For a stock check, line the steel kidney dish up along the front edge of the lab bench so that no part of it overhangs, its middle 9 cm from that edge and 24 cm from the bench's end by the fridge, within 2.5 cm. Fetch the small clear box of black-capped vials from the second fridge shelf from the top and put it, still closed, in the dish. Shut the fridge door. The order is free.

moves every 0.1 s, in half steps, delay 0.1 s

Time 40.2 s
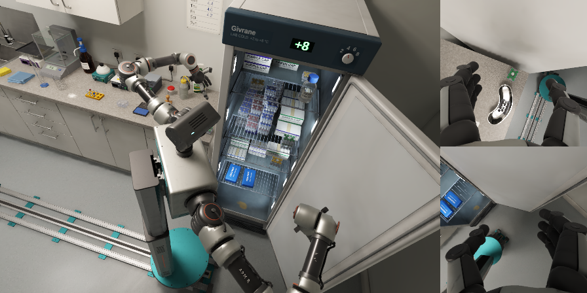C547 R621737358539588526552502415093t500444645i523555647m500555647r477555647e565706271 L501721570550587501503500400118t500568645i523433647m500433646r477433646e400677529

R558472443509500509500t500484500i500514500m500514500r500516500
R567466431512500509500t500485501i500517500m500513501r500516500
R570460425515502506500r500508501
R571460422515502503500m500508500r500506500
R570462423514502501500t500495499
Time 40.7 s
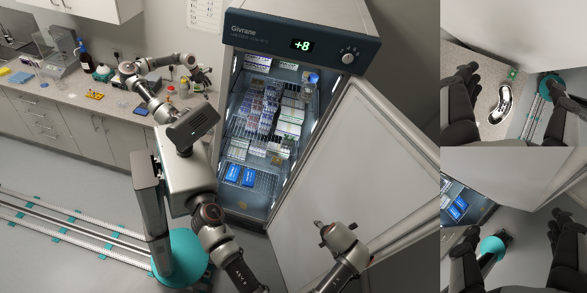C547 R638728341533587536552515416125t500428646i523574646m500571647r477572647e561704268 L501721570550587501503500400118t500568645i523433647m500433646r477433646e400677529

R570462423515504499500
R570462425516506496500t500497499
R572464424518506495500
R573466426518508492500
R571466427518508488500
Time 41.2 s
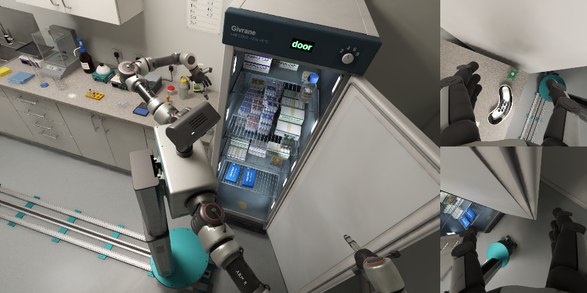C547 R658718320537579548549528417126t500424645i523574647m500574647r477574647e564705269 L501721570550587501503500400118t500568645i523433647m500433646r477433646e400677529

R572466428519508485500
R574466427518510483500
R575466429519512480500
R576470431520514478500
R579470432523514476500
